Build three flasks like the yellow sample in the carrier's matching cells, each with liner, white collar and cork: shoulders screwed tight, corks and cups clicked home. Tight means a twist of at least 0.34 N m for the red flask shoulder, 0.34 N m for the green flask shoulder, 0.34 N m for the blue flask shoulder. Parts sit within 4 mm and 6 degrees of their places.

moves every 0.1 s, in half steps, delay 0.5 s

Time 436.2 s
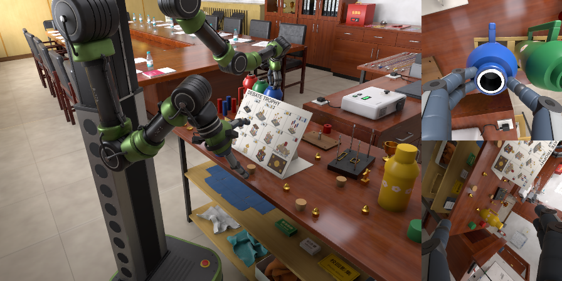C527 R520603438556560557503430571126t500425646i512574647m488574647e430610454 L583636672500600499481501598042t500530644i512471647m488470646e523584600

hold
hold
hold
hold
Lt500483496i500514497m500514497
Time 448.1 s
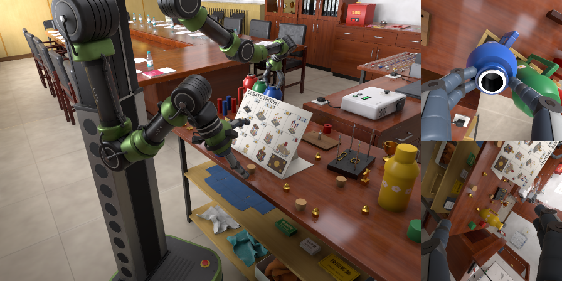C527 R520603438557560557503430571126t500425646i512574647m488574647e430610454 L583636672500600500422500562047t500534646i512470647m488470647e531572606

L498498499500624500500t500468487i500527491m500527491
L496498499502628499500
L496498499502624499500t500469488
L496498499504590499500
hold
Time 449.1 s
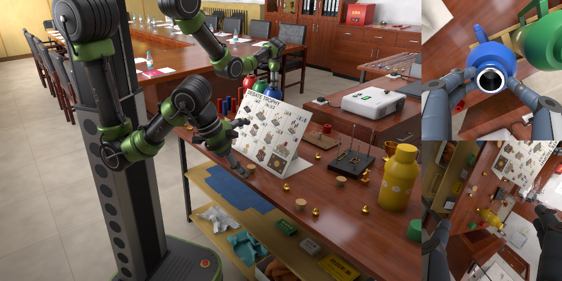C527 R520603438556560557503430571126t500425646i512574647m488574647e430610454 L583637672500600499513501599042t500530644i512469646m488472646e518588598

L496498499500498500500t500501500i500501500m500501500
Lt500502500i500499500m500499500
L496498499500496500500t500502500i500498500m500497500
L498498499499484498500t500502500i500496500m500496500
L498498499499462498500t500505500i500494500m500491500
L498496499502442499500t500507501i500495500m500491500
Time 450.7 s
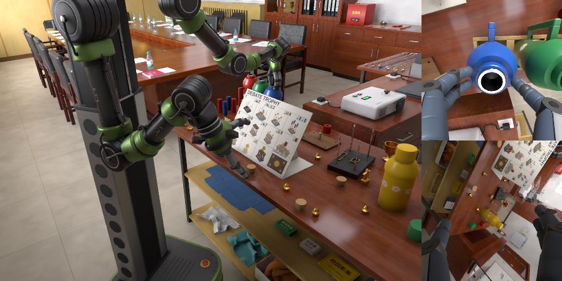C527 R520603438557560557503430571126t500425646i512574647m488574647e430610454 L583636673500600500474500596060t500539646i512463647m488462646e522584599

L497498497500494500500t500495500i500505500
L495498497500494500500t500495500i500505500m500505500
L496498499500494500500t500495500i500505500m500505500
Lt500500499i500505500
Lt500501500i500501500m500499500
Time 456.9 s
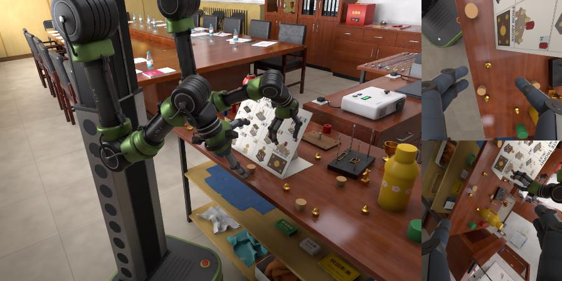C527 R519603438557560557503430571126t500425646i512574647m488574647e430610454 L567640515500600501593500537073t500546646i512456647m488456646e481610552

L525596405498518499500
L519588428
L513572452498508499500
L507546475
hold
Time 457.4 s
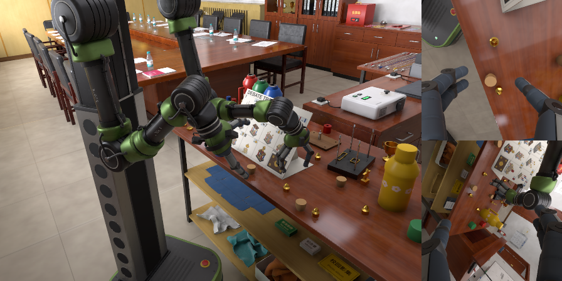C527 R519603438557560557503430571126t500425646i512574647m488574647e430610454 L571657491500600501598500521073t500546646i512456647m488456646e489608543

L499506498
hold
hold
hold
hold
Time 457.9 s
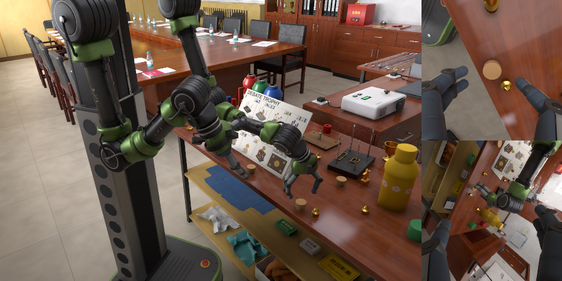C527 R519603437557560557503430571126t500425646i512574647m488574647e430610454 L575673477500600501599500512073t500546646i512456647m488456646e496604534

hold
L501500502
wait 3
L499512504t500496500i500504500m500504500
L498528507498500501500t500495500i500505500m500505500
L498546507i500505500m500505500
L497552505t500495500i500505500m500505500
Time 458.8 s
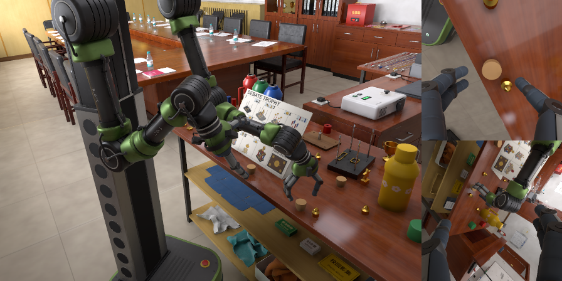C527 R519603438557560557503430571126t500425646i512574647m488574647e430610454 L575674477500600500599500512073t500546646i512456647m488456646e497604534

L499540502t500495500i500505500m500505500
L499522502500500500500t500495500i500505500m500505500
Lt500495500i500505500m500505500
L498500501t500495500i500505500m500505500
Lt500495500i500505500m500505500
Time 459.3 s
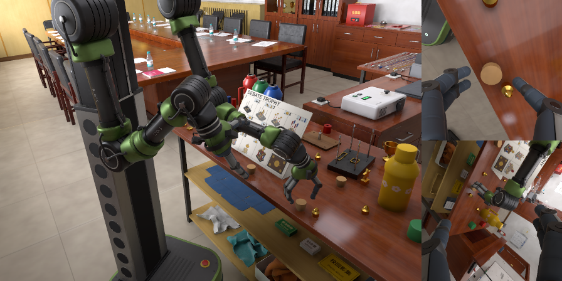C527 R519603438557560557503430571126t500425646i512574647m488574647e430610454 L575679477500600500599500512065t500542646i512460647m488460646e497604534

Lt500495500i500505500m500505500
Lt500495500i500505500m500505500
Lt500495500i500505500m500505500
Lt500494500i500505500m500505500
L498498501500498500500t500494500i500505500m500505500
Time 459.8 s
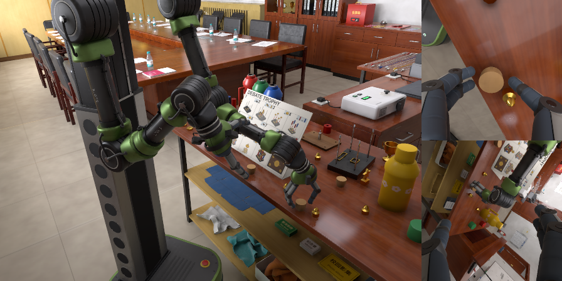C527 R519603438557560557503430571126t500425646i512574647m488574647e430610454 L575683478500600500599500512050t500534646i512467647m488467646e498604533

Lt500494500i500505500m500504500
Lt500494500i500505500m500504500
Lt500498499i500501500m500501500
L499500502t500487495i500510497m500510497
L499500502500498500500t500475489i500519493m500519494
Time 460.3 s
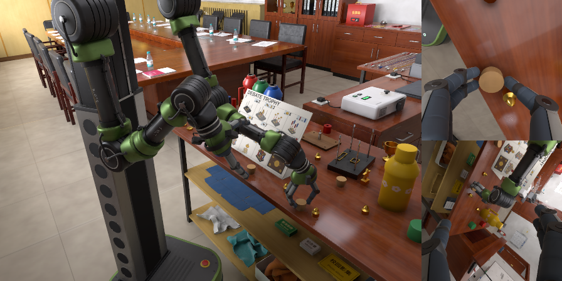C527 R519603438557560557503430571126t500425646i512574647m488574647e430610454 L575683478500600500599500512036t500526646i512474647m488474646e498603533

Lt500468484i500526490m500526490
L501498502500500500500t500470485i500525490
L500498500500502500500i500526490m500526490
L498498501500500500500m500527490
L498498501
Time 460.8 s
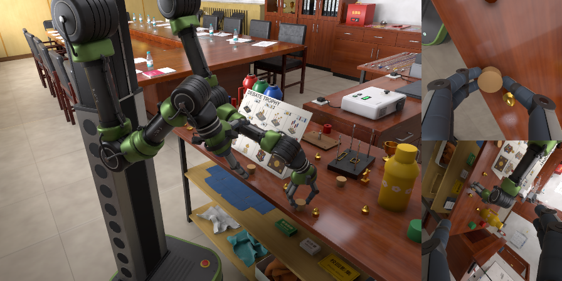C527 R519603438557560557503430571126t500425646i512574647m488574647e430610454 L575683478500600500599500513029t500522645i512476647m488476646e498603533

L499498502500500500500
L499498502500502500500
L499496502
L499484502
L497460505
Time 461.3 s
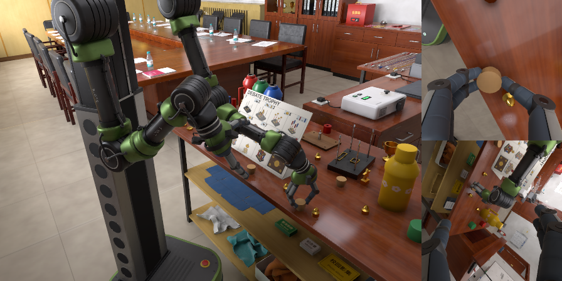C527 R519603438557560557503430571126t500425646i512574647m488574647e430610454 L575684478500600500599500513027t500521644i512477646m488476646e498603533

L495432518500496500500
L490404538500488500500
L486392565500478500500
L481388585500472500500
L479394600500468500500
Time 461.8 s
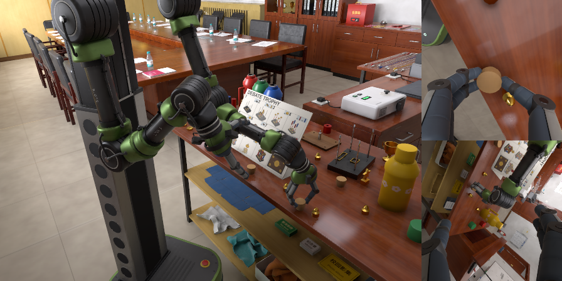C527 R519603438557560557503430571126t500425646i512574647m488574647e430610454 L575682478499600500599501512027t500521644i512477646m488476646e498603533

L479400608500466500500
L481404614501464502500t500472487i500526489m500527489
L482408618502464501500
L483410620502464501500
L483414622502464501500
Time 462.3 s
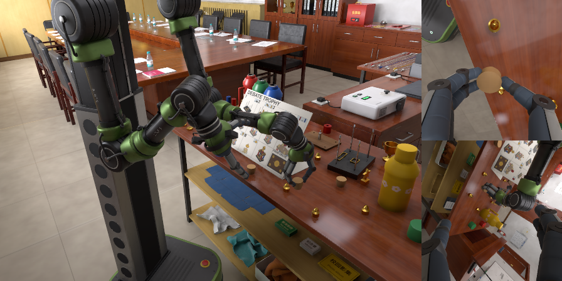C527 R519603438557560557503430571126t500425646i512574647m488574647e430610454 L573663488500600499597500524027t500521644i512477646m488476646e492606540

L486416623502464501500
L486418625501466502500
L489420626502466499500
L491422628502468499500
L492424629502468499500
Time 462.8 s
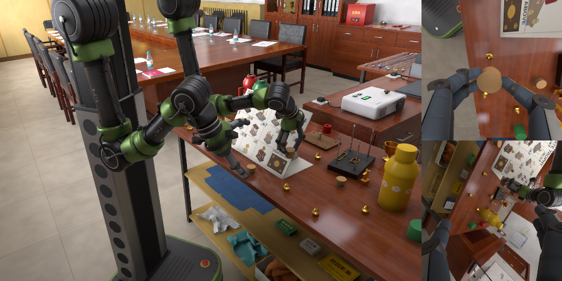C527 R519603438557560557503430571126t500425646i512574647m488574647e430610454 L570644511500600499589500547027t500521644i512477646m488476646e485609549

L494426631502468501500
L497430632502468501500
L499434634502470501500
L502438637502472499500
L505444640502472499500
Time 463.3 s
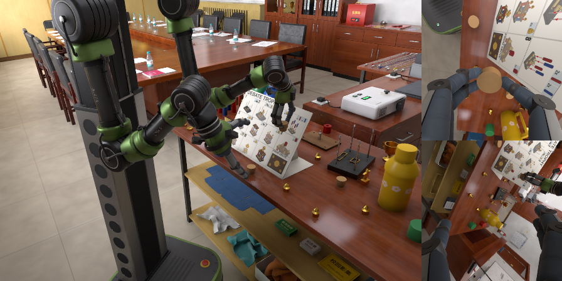C527 R519603438557560557503430571126t500425646i512574647m488574647e430610454 L568628536500600499575500566027t500521644i512477646m488476646e482609553

L508454643502472499500
L511464645502474499500
L514476648502476499500
L516488647502476499500
L518500649502476499500
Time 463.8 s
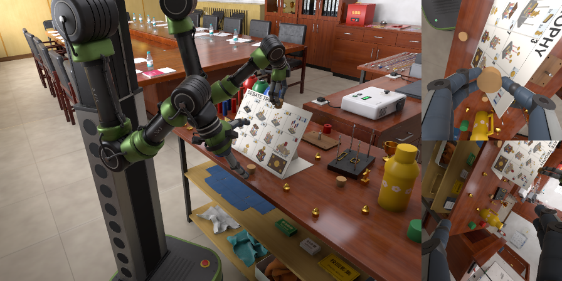C527 R519603438557560557503430571126t500425646i512574647m488574647e430610454 L568614562500600499560501580027t500521644i512477646m488476646e487609555

L520512646502476499500
L520522646502478499500
L519530644502478499500
L519534644502478499500
L517536643502476499500
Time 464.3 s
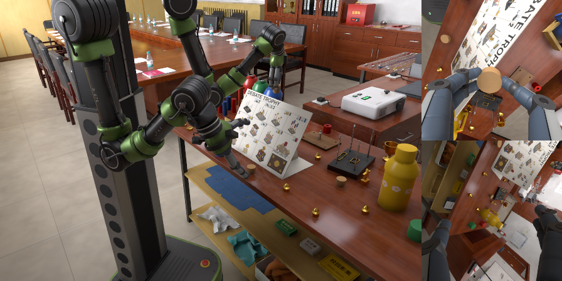C527 R519603438557560557503430571126t500425646i512574647m488574647e430610454 L571609591501600499545501589027t500521644i512477646m488476646e496607561

L517536643502476499500
L517534643502476499500
L517532643501476498500t500473488i500527489
L517528645501476498500
L517526645501476498500
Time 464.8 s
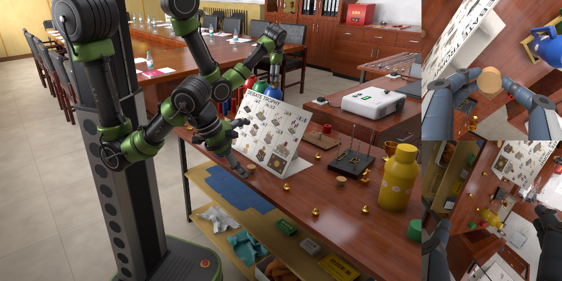C527 R520603438557560557503430571126t500425646i512574647m488574647e430610454 L576614621500600499530501595027t500521644i512477646m488476646e503604571

L517522643502476499500
L513518630502478499500
L510514605504482499500
L506510571504486499500
L503506539
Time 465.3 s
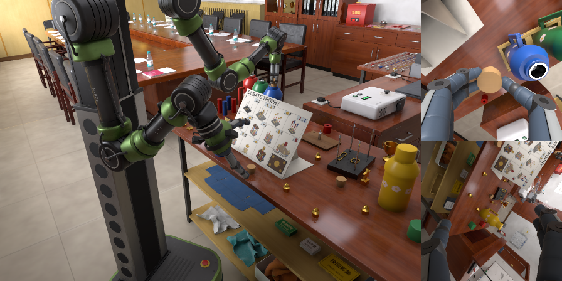C527 R520603438557560557503430571126t500425646i512574647m488574647e430610454 L580621650500600498514501599027t500521644i512477646m488476646e511598584

hold
hold
hold
hold
L498498499
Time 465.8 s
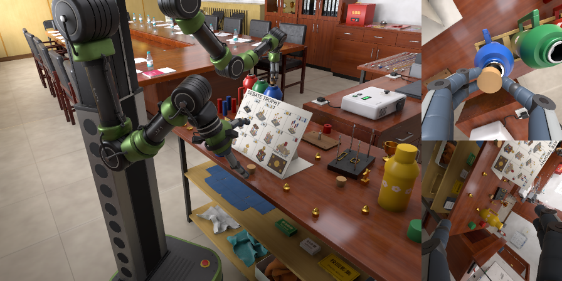C527 R520603438557560557503430571126t500425646i512574647m488574647e430610454 L582625672500600499500501600027t500521644i512477646m488476646e519587598

hold
L497496497
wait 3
L498502499493500498500m500528488
L500504500489500497500
L501506502489500497500
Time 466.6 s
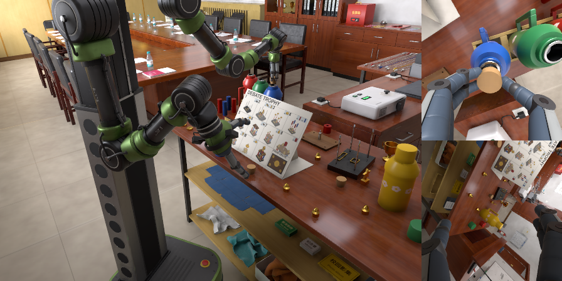C527 R520603438557560557503430571126t500425646i512574647m488574647e430610454 L583625673501600500499500600027t500521644i512477646m488476646e519586599

L498508501
L498512501
L496516499
L498520499
L496522499
L498518499
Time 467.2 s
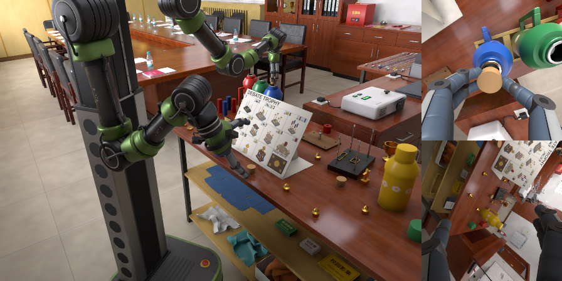C527 R520603438557560557503430571126t500425646i512574647m488574647e430610454 L583626673502600496499504600027t500521644i512477646m488477646e520585600

L498514499
L498508499
hold
hold
L498508499
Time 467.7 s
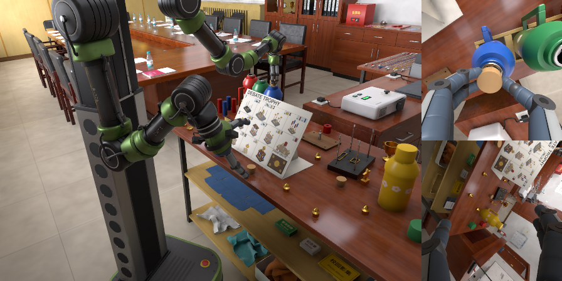C527 R520603438557560557503430571126t500425646i512574647m488574647e430610454 L583629673502600494500506600027t500521644i512477646m488477646e519585600

L498516499
L498524499
L498530499
L498530499
L498526499t500470485i500524491m500524491
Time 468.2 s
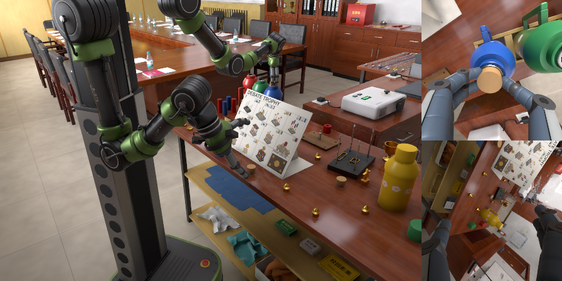C527 R519603438557560557503430571126t500425646i512574647m488574647e430610454 L583631673502600494499506600027t500521644i512477646m488477646e519586600

L498518499
L498506499
L497496497
L497488497
L497486497
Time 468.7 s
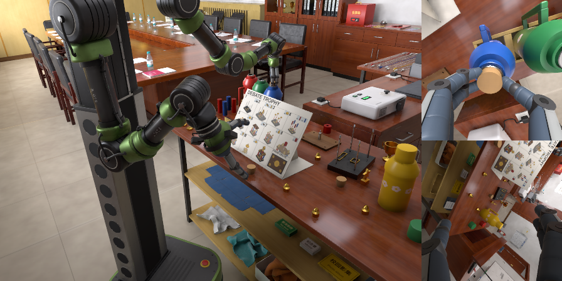C527 R519603437557560557503430571126t500425646i512574647m488574647e430610454 L583632673502600495500505600027t500521644i512478646m488477646e519585600

hold
hold
hold
L496492499
hold
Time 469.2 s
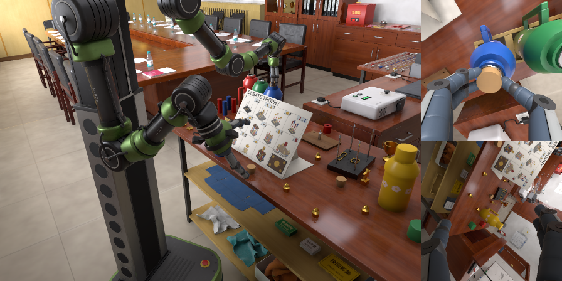C527 R520603438556560557503430571126t500425646i512574647m488574647e430610454 L583632673502600494499506600027t500520644i512476646m488476646e519586600

Lt500474488i500523492m500523492
L498498501t500488496i500511497m500511497
L498502499t500501500i500499500m500499500
L498504499t500502500i500498500m500498500
Lt500502500i500497500m500497500
L496498499t500503500i500497500m500497500
